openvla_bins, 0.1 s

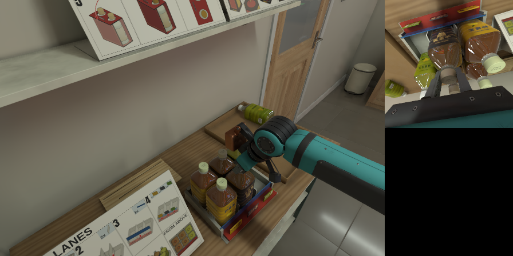R 166 135 700, -20 51 84, -78 44 -45, 33. Camera 769, -7 -77 -63

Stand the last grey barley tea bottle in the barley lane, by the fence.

128 127 127 128 128 128 57
